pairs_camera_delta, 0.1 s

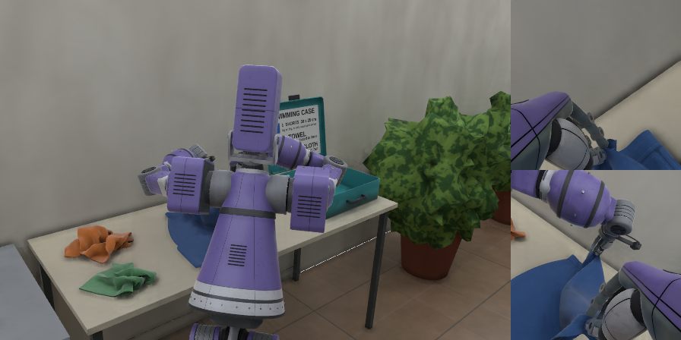R -72 53 1785, -4 94 34, -62 -29 73, 0, tips 17 44 122, 22 59 125, 5 60 125, -12 55 122. L -313 82 2067, -4 94 35, 63 29 -72, 0, tips 17 -45 122, 25 -58 126, 4 -54 124, -12 -50 122. Base. Camera 922, 3 -94 -33

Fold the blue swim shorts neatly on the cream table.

R: position x=+18 y=-4 z=+12 rotation rx=+0.0 ry=+0.0 rz=+0.0 grip=-1 thumb thumb_x=+2 thumb_y=+24 thumb_z=-12 index index_x=-2 index_y=-18 index_z=-7 middle middle_x=+0 middle_y=-9 middle_z=-4 ring ring_x=+0 ring_y=+0 ring_z=+0 | L: position x=+5 y=-3 z=+2 thumb thumb_x=+2 thumb_y=-24 thumb_z=-13 index index_x=-5 index_y=+20 index_z=-9 middle middle_x=+1 middle_y=+7 middle_z=-4 ring ring_x=+0 ring_y=+0 ring_z=+0 | base forward=+0 left=+0 turn_left=+0.0
